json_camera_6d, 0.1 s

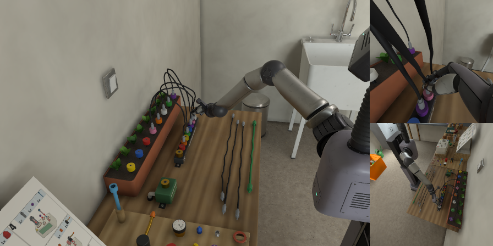R 39 -44 1370, -72 44 53, 25 -55 79, 0, tips 15 33 105, 22 42 106, 6 49 106, -9 36 47. Base. Camera 808, -5 -83 -56
{"arm": {"position": [0.039, -0.044, 1.370], "rotation": [-0.642, -0.709, -0.292, 0.250, -0.554, 0.794], "gripper": 0.000, "thumb": [0.015, 0.033, 0.105], "index": [0.022, 0.042, 0.106], "middle": [0.006, 0.049, 0.106], "ring": [-0.009, 0.036, 0.047]}, "base": [0.000, 0.000, 0.000]}

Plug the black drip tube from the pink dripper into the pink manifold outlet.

{"arm": {"position": [0.040, -0.046, 1.371], "rotation": [-0.646, -0.708, -0.285, 0.250, -0.549, 0.798], "gripper": 0.000, "thumb": [0.013, 0.031, 0.103], "index": [0.021, 0.048, 0.105], "middle": [0.005, 0.050, 0.104], "ring": [-0.008, 0.034, 0.052]}, "base": [0.000, 0.000, 0.000]}
